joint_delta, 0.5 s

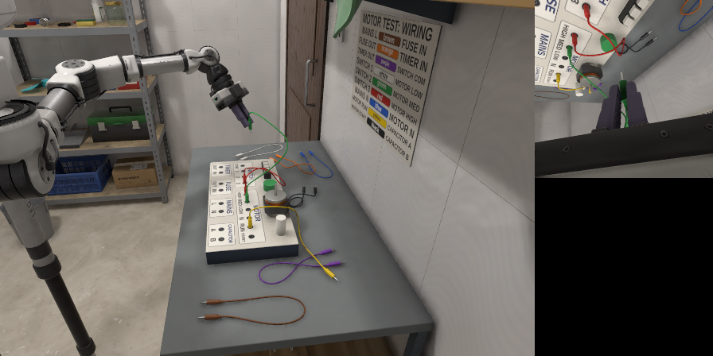R joints -95 101 93 73 -134 -71 71, 677 447 252, 49 -34 -80, 66 74 9, 10. Torso joints 673. Base. Camera 622 -579 636, 10 86 -50, 99 -12 -1

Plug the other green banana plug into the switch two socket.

R493426559478524532529490
